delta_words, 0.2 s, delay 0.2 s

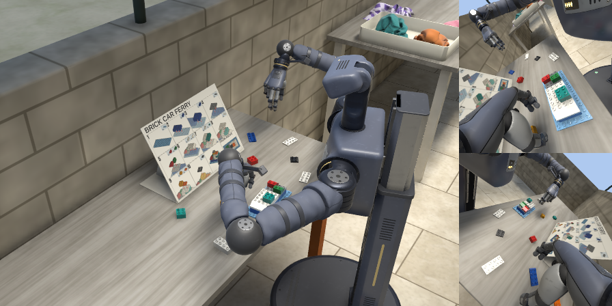R 198 1014 1817, 0 100 0, -43 0 -90, 76, tips 15 1 124, 24 92 125, 7 92 125, -10 40 66, -22 39 59. L 53 1080 1325, 0 100 1, -37 1 -93, 48, tips 15 -15 124, 24 -78 125, 6 -78 125, -10 -41 61, -21 -40 57. Base. Camera 1177, 0 57 82, 100 0 0

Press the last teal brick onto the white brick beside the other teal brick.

R right 0 close 1t500500500i500500500m500500500r500500500l501500500 L left 118 down 12 near 12 ccw 19 close 1t500499500i500499500m500500500r500501504l500501502 B500500500
